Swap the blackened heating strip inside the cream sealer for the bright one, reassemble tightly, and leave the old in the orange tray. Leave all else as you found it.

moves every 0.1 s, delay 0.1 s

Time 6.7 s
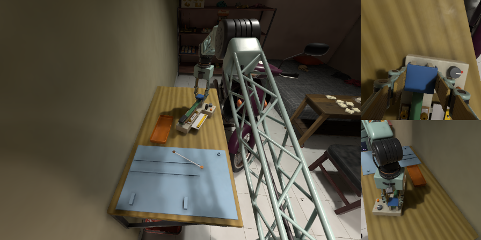C542 R541655493500600498587499451060e547529384

R498489500
R489485505
R477484510
R463492515
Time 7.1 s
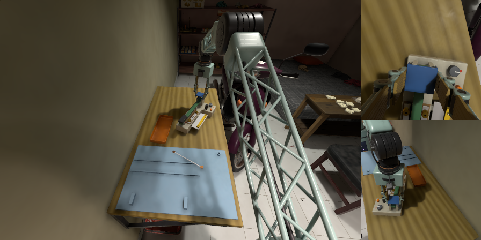C542 R539650494500600500587501451060e546525383

R453503519
R453522519
R460537516
R472549512
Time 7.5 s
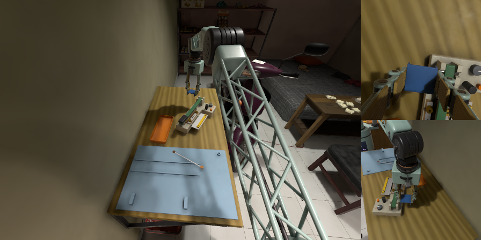C542 R522650501501600499587499451060e536539388

R481553508
R490551505
R495544502
R498530501
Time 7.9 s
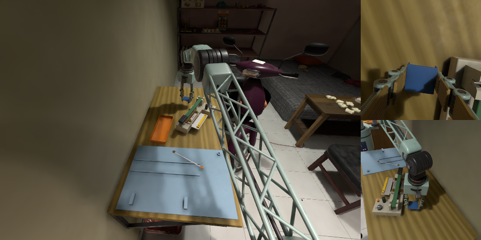C542 R513671504501600499587499451060e530556393

R500518500
R500507500
R500503500500500500518
R500502500500500500500
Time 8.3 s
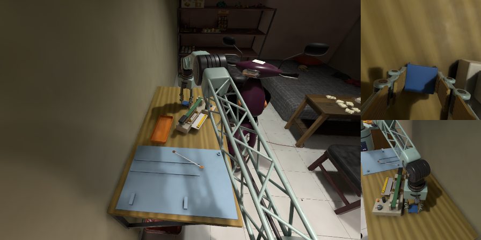C542 R512680505500600500587500451060e530559394

hold
hold
hold
hold
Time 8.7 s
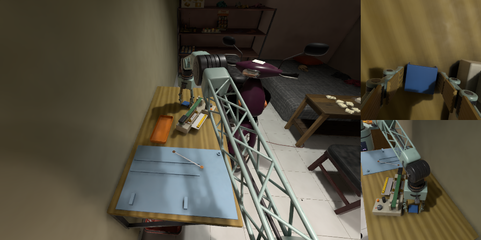C542 R512681505500600500587500451078e530559394

hold
hold
R500488500
R500474499500500500464
R501458494
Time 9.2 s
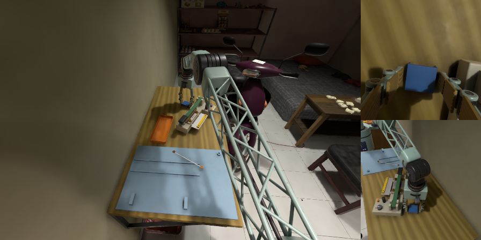C542 R513677504500600500587500451078e530558393

R502453487
R503453477
R504459470
R506467462
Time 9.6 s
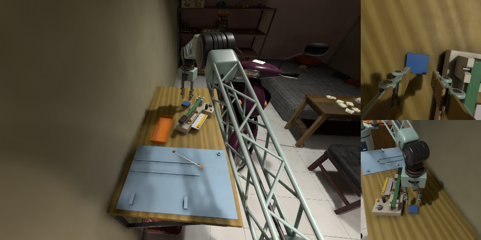C542 R513659498500600501587501451042e531540387

R507472455
R508477449
R508483446
R508490446
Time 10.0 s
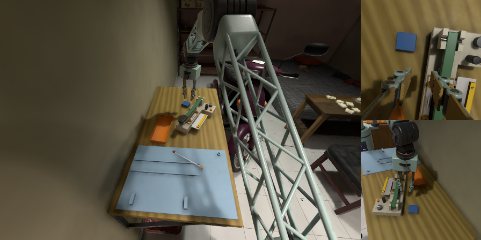C542 R517648478500600502587501451042e533513374

R507495447
R506501458
R504505473
R502506487
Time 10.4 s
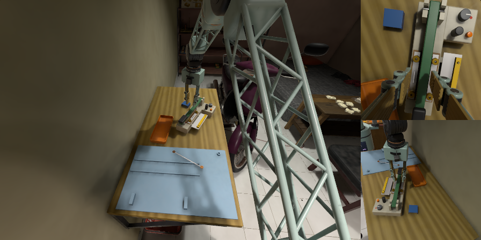C542 R520646458500600503587502451042e535495361

hold
hold
R500501500
hold
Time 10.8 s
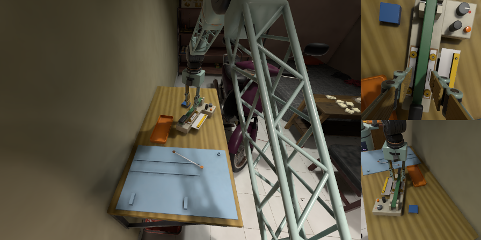C542 R520647456500600501587500451042e535494360

R500507500
R500516500
R500524500
R500526500
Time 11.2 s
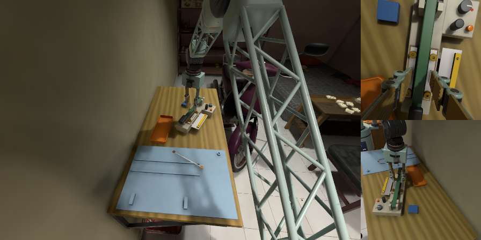C542 R520652456500600500587500451042e535496362

R500521500
R500514500
R500505500
R500502500
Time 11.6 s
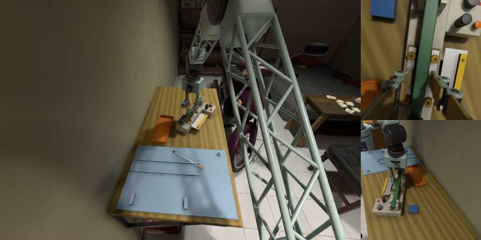C542 R520660456500600500587500451042e534501366

hold
hold
R500500500500500500460
R500500500500500500460
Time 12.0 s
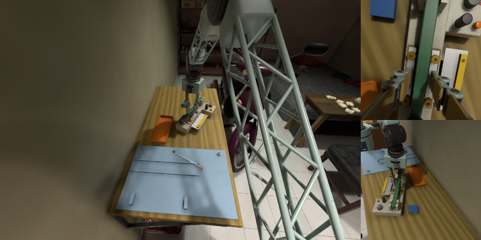C542 R520660456500600500587500451042e534501366

R500500500500500500460
R500499500500500500467
hold
hold
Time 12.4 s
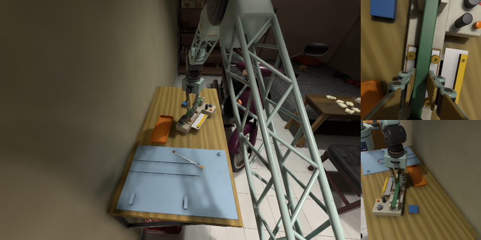C542 R520660456500600500587500451025e534501366

hold
R500498500
R500496500
R500493500
R500490500
R500486500
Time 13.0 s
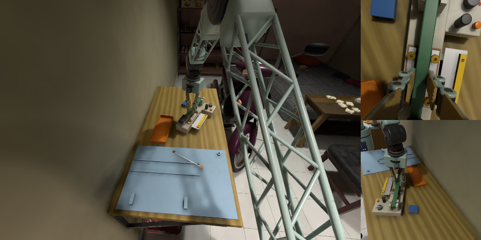C542 R520659456500600500587500451025e534500365

R500482500
R494480503
R485482508
R472488516
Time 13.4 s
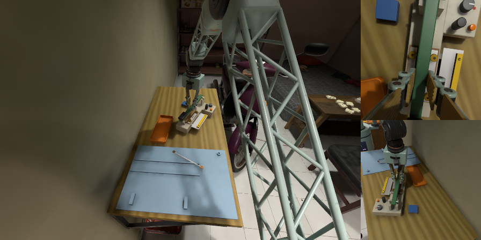C542 R519652456500600500587500451025e534497363

R461496523
R454504527
R452509528
R452512528
